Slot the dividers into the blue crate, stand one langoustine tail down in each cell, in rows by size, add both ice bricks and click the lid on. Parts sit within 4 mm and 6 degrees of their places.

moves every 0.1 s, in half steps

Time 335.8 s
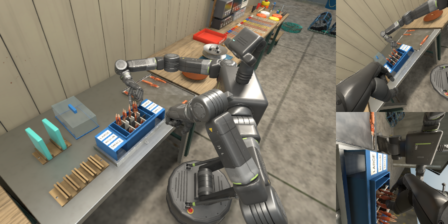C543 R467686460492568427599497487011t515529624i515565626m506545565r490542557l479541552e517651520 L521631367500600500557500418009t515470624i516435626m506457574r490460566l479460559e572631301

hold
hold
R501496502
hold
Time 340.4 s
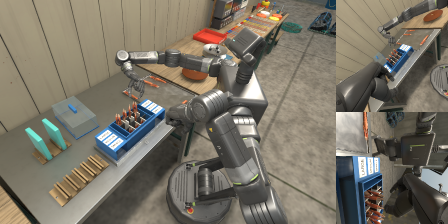C543 R469673464491571430599499487023t513517625i515566626m506545565r490542557l479542552e518646523 L521631367500600500557500418009t515470624i516435626m506457574r490460566l479460559e572631301

R500452536512500501500
R500464527507500501500
R501480515
hold
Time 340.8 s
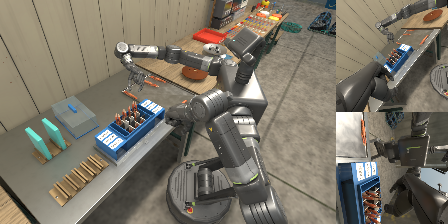C543 R469667468491574434599500487023t513517625i515566626m506545565r490542557l479542552e519640524 L521631367500600500557500418009t515470624i516435626m506457574r490460566l479460559e572631301

hold
hold
hold
hold
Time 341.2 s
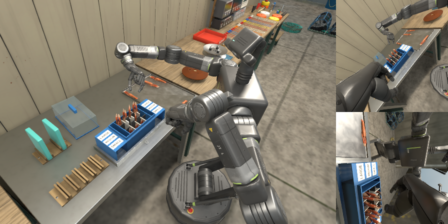C543 R469667468491574434599500487023t513517625i515566626m506545565r490542557l479542552e519640524 L521631367500600500557500418009t515470624i516435626m506457574r490460566l479460559e572631301

hold
hold
hold
R502500504t502504500i500501500m500499503r500499502l501499502
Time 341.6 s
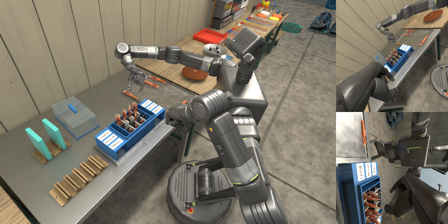C543 R469667468491574434599500487023t513517625i515566626m506545565r490542557l479542552e519640524 L521631367500600500557500418009t515470624i516435626m506457574r490460566l479460559e572631301

R497510520502506499500t502508500m500499510r500498509l500497508
R492520538504514500500i500501500l500498507
R491526547506524499500t501504499i500498499
R491524545506532499500t500503500i500500499
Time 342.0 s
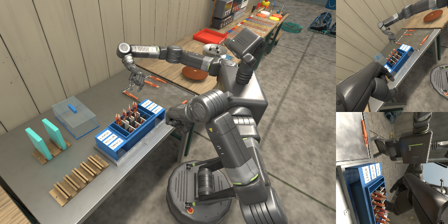C543 R467672475484576438597499475015t515525624i515566625m506544574r490540566l479539559e521642528 L521631367500600500557500418009t515470624i516435626m506457574r490460566l479460559e572631301

R494522541508538498500t500502500i500501500e531506556
R494520537508540498500e529502553
R493520535507540496500e532504549
R493522535507540496500
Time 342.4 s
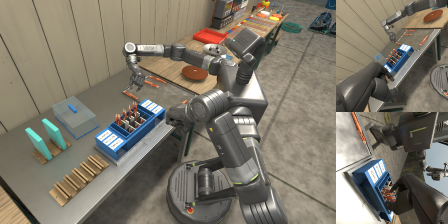C543 R464676483470580449586500449014t515526625i515567625m506544574r490540566l479539559e527643539 L521631367500600500557500418009t515470624i516435626m506457574r490460566l479460559e572631301

R493522535508540494500
R493520535506540495500
R491522536506540495500
R491522536506538495500
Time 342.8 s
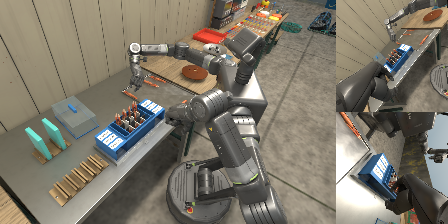C543 R462681490460584463568500427014t515526625i515567625m506544574r490540566l479539559e533645547 L521631367500600500557500418009t515470624i516435626m506457574r490460566l479460559e572631301

R491522536506538495500e528500528
R491522536505540493500e527496527
R490520534505540493500
R489522535505540493500
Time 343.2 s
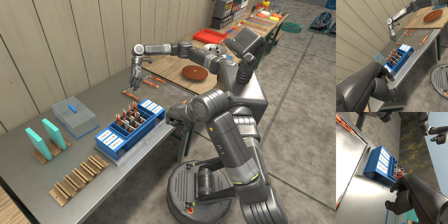C543 R460686498457587478545500411014t515526625i515567625m506544574r490540566l479539559e538645552 L521631367500600500557500418009t515470624i516435626m506457574r490460566l479460559e572631301

R489522535503540492500
R489522535503540492500
R489522535503538492500
R489522535503538492500
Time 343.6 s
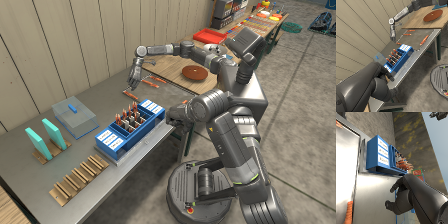C543 R457691506458590492519500402014t515526625i515567625m506544574r490540566l479539559e542645555 L521631367500600500557500418009t515470624i516435626m506457574r490460566l479460559e572631301

R489520535501538493500e513494512
R489520535501540493500e513492512
R487520536500540491500e511494508
R486522534500540491500e507498505
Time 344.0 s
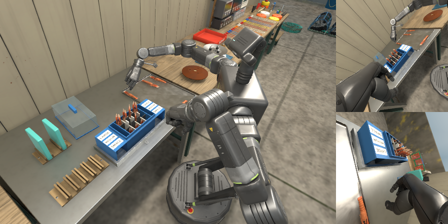C543 R455696513463593504491500400014t515526625i515567625m506544574r490540566l479539559e545645557 L521631367500600500557500418009t515470624i516435626m506457574r490460566l479460559e572631301

R487522536498540492500e508498507
R487522536498538492500
R488522538498540492500
R487522536498540492500
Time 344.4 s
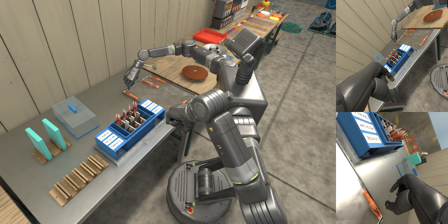C543 R452701521471595512463500407014t515526625i515567625m506544574r490540566l479539559e546644558 L521631367500600500557500418009t515470624i516435626m506457574r490460566l479460559e572631301

R487528536496538493500
R488534533496536493500
R490542525497528495500
R493544517499518498500
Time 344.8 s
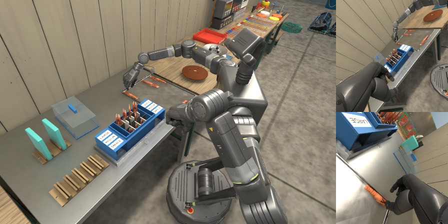C543 R450709527479597515443500418014t515526625i515567625m506544574r490540566l479539559e545646558 L521631367500600500557500418009t515470624i516435626m506457574r490460566l479460559e572631301

R497528508
R502510504500502500500
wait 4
R500498500
R499498498
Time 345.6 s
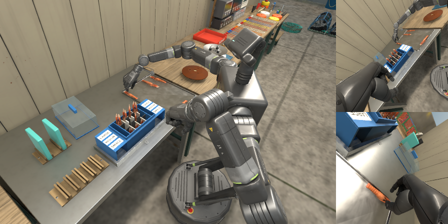C543 R450711527479597515442500419014t515526625i515567625m506544574r490540566l479539559e545647558 L521631367500600500557500418009t515470624i516435626m506457574r490460566l479460559e572631301

hold
hold
hold
R501518502e496502497
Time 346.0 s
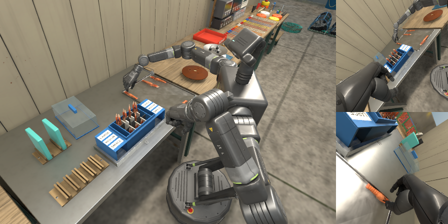C543 R450711527479597515442500419014t515526625i515567625m506544574r490540566l479539559e545647558 L521631367500600500557500418009t515470624i516435626m506457574r490460566l479460559e572631301

R502538504500502500500e495510496
R505544506
R507534510
R512520514
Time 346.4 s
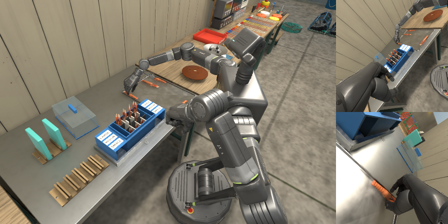C543 R451719529479597516441500419014t515526625i515568625m506544574r490540566l479539559e545650557 L521631367500600500557500418009t515470624i516435626m506457574r490460566l479460559e572631301

R514506520
R515500521
R515500521
R513494516
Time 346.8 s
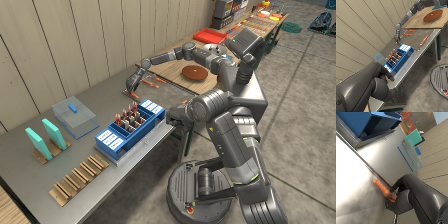C543 R454720532479597516441500419014t515526625i515568625m506544574r490540566l479539559e548651559 L521631367500600500557500418009t515470624i516435626m506457574r490460566l479460559e572631301

R507486514
R493472513500502500500
R480462510500506500500
R476468510498518501500
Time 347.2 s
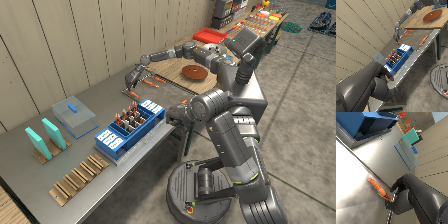C543 R452714535479597516438500421014t515526625i515568625m506544574r490540566l479539559e548649560 L521631367500600500557500418009t515470624i516435626m506457574r490460566l479460559e572631301

R478484514500528500500e493478495
R481494516500534500500e488478495
R481494516500534500500
R486496512500528500500
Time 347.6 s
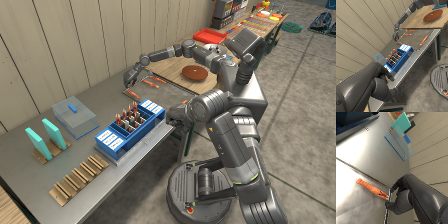C543 R448713538484597520422500437014t515526625i515568625m506544574r490540566l479539559e546645559 L521631367500600500557500418009t515470624i516435626m506457574r490460566l479460559e572631301

R488494508501520502500
R495498503500512500500
hold
hold
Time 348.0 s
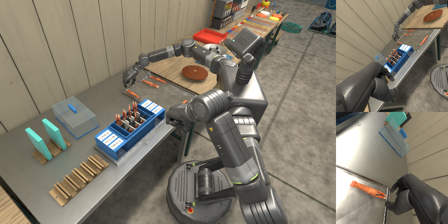C543 R447713539485597521418500443014t515526625i515568625m506544574r490540566l479539559e545644558 L521631367500600500557500418009t515470624i516435626m506457574r490460566l479460559e572631301

R501498502
hold
R505500497500496500500
R512504489501488502500
R521508480501480502500
R531512473500472500500
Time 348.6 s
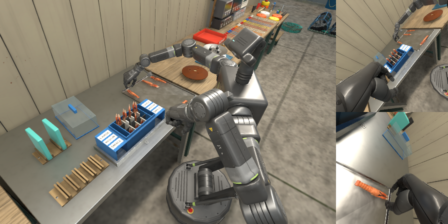C543 R449714537483596520422500437014t515526625i515568625m506544574r490540566l479539559e547645559 L521631367500600500557500418009t515470624i516435626m506457574r490460566l479460559e572631301

R533516472500470500500
R526522480500476500500
R518524491500484500500
R515522503
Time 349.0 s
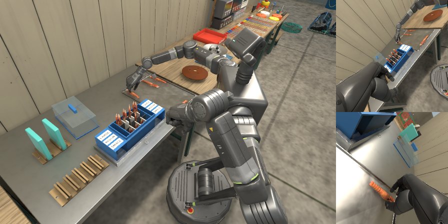C543 R454718532480596518434500425014t515526625i515568625m506544574r490540566l479539559e549648561 L521631367500600500557500418009t515470624i516435626m506457574r490460566l479460559e572631301

R512510510
R507492510
R495478512500502500500
R476464519500506500500e485484492
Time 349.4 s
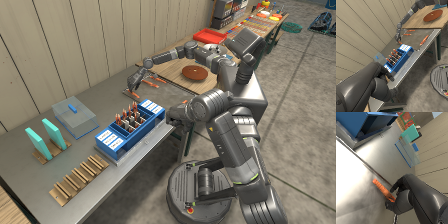C543 R455718535480596517434500425014t515526625i515568625m506544574r490540566l479539559e551648562 L521631367500600500557500418009t515470624i516435626m506457574r490460566l479460559e572631301

R463466524500510500500e479484486
R462478526500514500500e471492483
R471490522500512500500
hold
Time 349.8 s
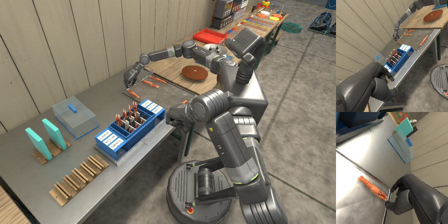C543 R448713539482597519428500430014t515526625i515568625m506544574r490540566l479539559e546646559 L521631367500600500557500418009t515470624i516435626m506457574r490460566l479460559e572631301

R496496502500502500500
hold
hold
R515506486500498500500
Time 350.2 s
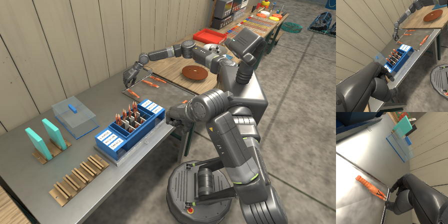C543 R447713540482597519428500431014t515526625i515568625m506544574r490540566l479539559e546646558 L521631367500600500557500418009t515470624i516435626m506457574r490460566l479460559e572631301

R528514472500496500500
R536522466500494500500
R535526471
R526528485
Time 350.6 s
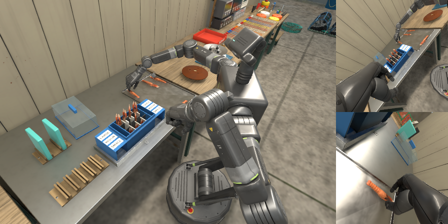C543 R453717534481596519430500429014t515526625i515568625m506544574r490540566l479539559e549647561 L521631367500600500557500418009t515470624i516435626m506457574r490460566l479460559e572631301

R516520501500498500500
R508504507
R500484509
R483470515500502500500
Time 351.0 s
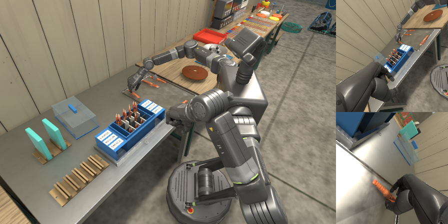C543 R455718534481596518430500428014t515526625i515568625m506544574r490540566l479539559e551647562 L521631367500600500557500418009t515470624i516435626m506457574r490460566l479460559e572631301

R467464524500506500500
R462470526500508500500
R466484526500508500500e474494484
R480494517500506500500
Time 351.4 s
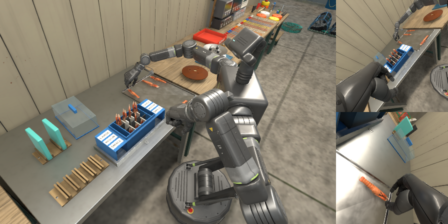C543 R449713539482597519427500431014t515526625i515568625m506544574r490540566l479539559e547646559 L521631367500600500557500418009t515470624i516435626m506457574r490460566l479460559e572631301

hold
hold
hold
R500518500500496500500
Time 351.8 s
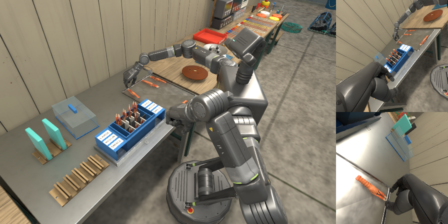C543 R448713540482597519426500432014t515526625i515568625m506544574r490540566l479539559e546646559 L521631367500600500557500418009t515470624i516435626m506457574r490460566l479460559e572631301

R499538498500492500500
R499550498
R500544500
R500528500
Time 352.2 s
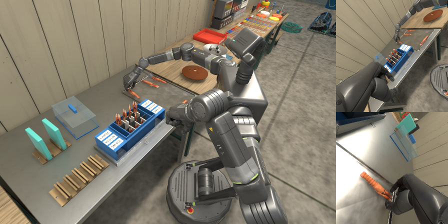C543 R447721540482597519429500430014t515526625i515568625m506544574r490540566l479539559e545651557 L521631367500600500557500418009t515470624i516435626m506457574r490460566l479460559e572631301

hold
hold
hold
hold
Rt500506500i500495500
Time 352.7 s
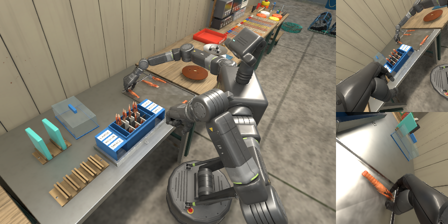C543 R447723540482597519429500430014t515526625i515567625m506544574r490540566l479539559e544652557 L521631367500600500557500418009t515470624i516435626m506457574r490460566l479460559e572631301

hold
Rt500506500i500495500
Rt500505500i500494500
Rt500502499i500498499
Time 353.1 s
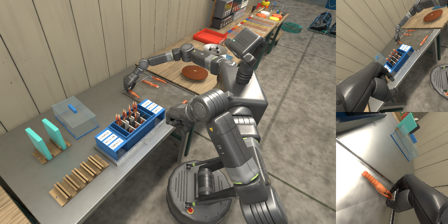C543 R447722539482597519429500430007t514531625i515563626m506544574r490540566l479539559e544652557 L521631367500600500557500418009t515470624i516435626m506457574r490460566l479460559e572631301

Rt501506498i501494498m500500498r500500498l500500499
Rt501508497i501492497m500500497r500500497l500500497
hold
R514498497t501507498m500500497r500500497
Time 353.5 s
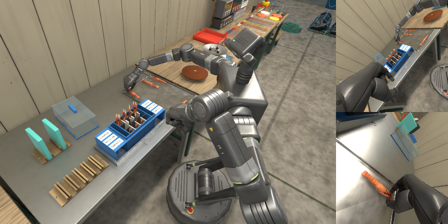C543 R447723539482597519429500430006t515532624i515562625m507544572r490540563l479539557e544652557 L521631367500600500557500418009t515470624i516435626m506457574r490460566l479460559e572631301

R537496490t501505499i501494499m500500497r500500497l501501498
R558494482t501504499i501496499m500500497l501501498
R571494477m500500497r500501498l500501498e551470534
R577496474t500504499
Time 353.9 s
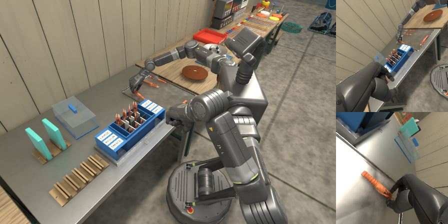C543 R460722536482596519429500430006t515532624i516563625m507544568r490541561l479540555e552648562 L521631367500600500557500418009t515470624i516435626m506457574r490460566l479460559e572631301

R577498474
R576500473t500505499i500495499
R576500473t500506499i500494499m500500499r499501499
R572502474t501507498i501493498l500500499
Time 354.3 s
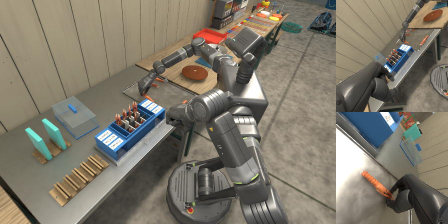C543 R475722530481596519429500430006t515532624i515563626m507544567r490541560l478541554e564645568 L521631367500600500557500418009t515470624i516435626m506457574r490460566l479460559e572631301

R562504480i501492498m500500498r500501498
R544504484t501508498l500501498
R521502492t500506499i500495499l501500499
R505502497499500498500i501494499
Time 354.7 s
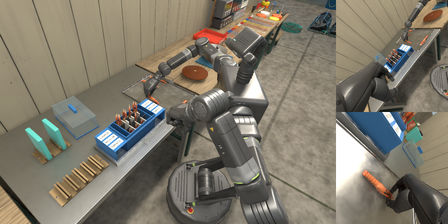C543 R483722527481596519429500430006t515532624i515562626m507544565r490542558l478541553e570645570 L522631367500600500557500418009t515470624i516435626m506457574r490460566l479460559e572631301

Rt500505499i501495499m500500501r500500501l501499501
Rm500500502
Rt500504499i500497499m500500501l500500501
Rt500501500i500499500
Rt500499500i500501500m500500499r500500499l500500499
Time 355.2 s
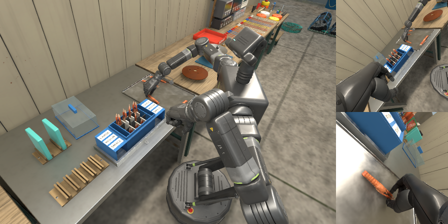C543 R483722527482597518429500430006t515532625i515563626m507544567r490542559l479540554e570645570 L521631367500600500557500418009t515470624i516435626m506457574r490460566l479460559e572631301

Rt500499500i500501500l500500499
Rt500498500i500502500m500500499
Rt500497500i499503500
Rt501495500i500506500m500500501r500500501l500500501
Rt501495500m500501503r500500502l500500503
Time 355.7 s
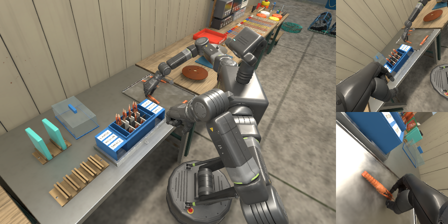C543 R483723527482597518429500430012t514528625i515566625m507544566r490542559l478540553e570645570 L521631367500600500557500418009t515470624i516435626m506457574r490460566l479460559e572631301

Ri500505500m499500504
Rt501497500m499500504r500500502l500500503
R498498501r500500502
R499480503m500500502l500500502
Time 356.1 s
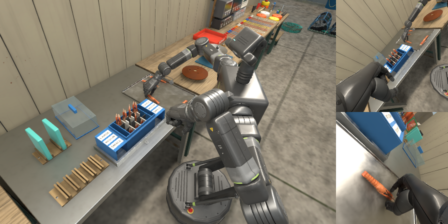C543 R483722527482597518429500430017t515525624i515570625m506544570r490542562l478540557e570645570 L521631367500600500557500418009t515470624i516435626m506457574r490460566l479460559e572631301

R498460501t501501500m500499504r500498505l501499503
R498450501t500507499i500494499m500499503r500498503l501499502
R498456501t500501500i500498500m500500503r500499503l501499502
R498472501t500504499i501496499m500500501e500486500
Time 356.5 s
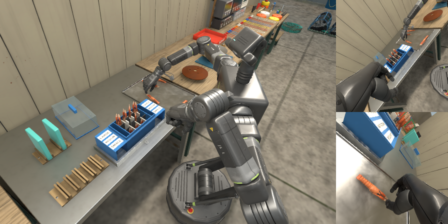C543 R483713528482597518429500430012t515528624i515567625m506543574r490540565l479539559e572643571 L521631367500600500557500418009t515470624i516435626m506457574r490460566l479460559e572631301

Rt500498500i500500501
hold
R500500500
hold
R499498503498500496500i500496499
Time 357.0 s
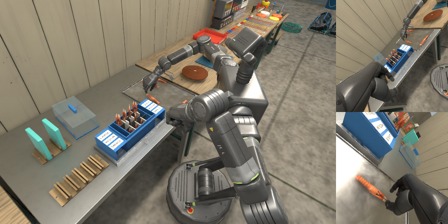C543 R483713528482597518429500430013t515527624i515567626m506543574r490540566l479539560e572642571 L521631367500600500557500418009t515470624i516435626m506457574r490460566l479460559e572631301

R496494505494500492500t500505499i500492498m500500499r500500499l500500499
R492490506486500487500t500501500i500498499m500501500r499500500l500501500
R490490507479500481500t500502500i500497500l500500499
R491492509477500476500t500506499i501493499m500500498r500500498l500500498
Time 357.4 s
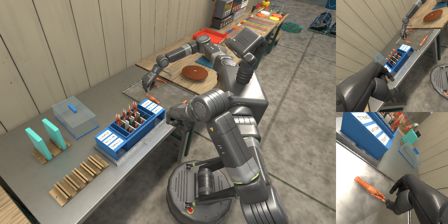C543 R482712528490599510429500430009t515529624i515563625m506544574r490540565l479539559e570641571 L521631367500600500557500418009t515470624i516435626m506457574r490460566l479460559e572631301

R489492510476500474500t501512497i502487496m500500497r500500497
R489492510474500475500t499499501i499504501m500500501r500500501l500500501
R489494510474500475500t499495502m500500502
R489500510474500475500r500500502
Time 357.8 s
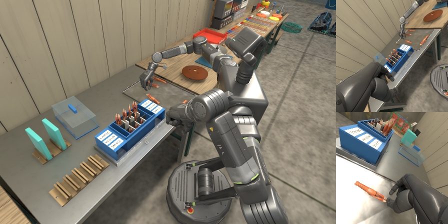C543 R481710530508599492429500430005t515532624i515561625m506544574r490540565l478539559e564643569 L521631367500600500557500418009t515470624i516435626m506457574r490460566l479460559e572631301

R491506509474500475500r500500501
R493510508477500476500i500501500
R494510505477500476500
R496508505478500480500
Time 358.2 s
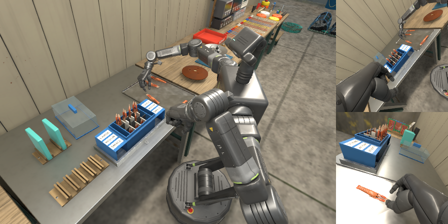C543 R479712531525594475429500430009t515529625i515564626m506544574r490540566l478539560e556647565 L521631367500600500557500418009t515470624i516435626m506457574r490460566l479460559e572631301

R497510504483500484500
R498506501491500491500
hold
hold
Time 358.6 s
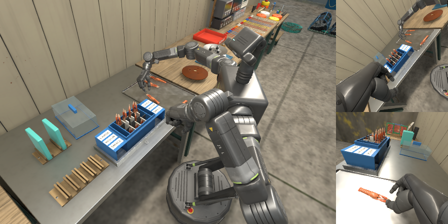C543 R479713531532589468429500430009t515529625i515564626m506544574r490540566l478539560e552650562 L521631367500600500557500418009t515470624i516435626m506457574r490460566l479460559e572631301

hold
hold
R501500502
R499502503
hold
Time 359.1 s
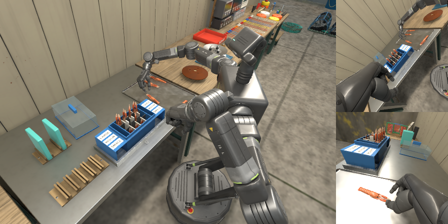C543 R479714531532589468429500430009t515529625i515564626m506544574r490540566l478539560e552650562 L521631367500600500557500418009t515470624i516435626m506457574r490460566l479460559e572631301

hold
hold
R502516499
R502536499e493510495
R500546500
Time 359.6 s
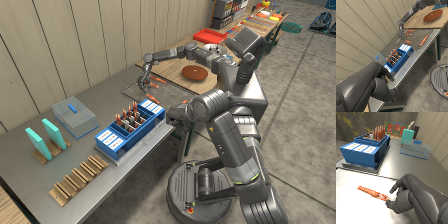C543 R479717531532589468429500430009t515529625i515564626m506544574r490540566l478539560e552651562 L521631367500600500557500418009t515470624i516435626m506457574r490460566l479460559e572631301

R500540500
R500524500
hold
hold
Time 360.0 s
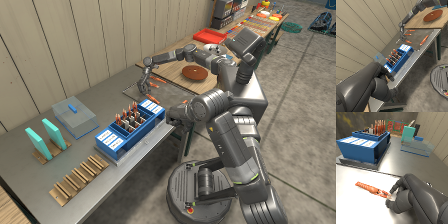C543 R479722531532589468429500430009t515529625i515564626m506544574r490540566l478539560e550654561 L521631367500600500557500418009t515470624i516435626m506457574r490460566l479460559e572631301

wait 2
Rt500506500i501494500
hold
Rt500507500i501494500
Ri500495500
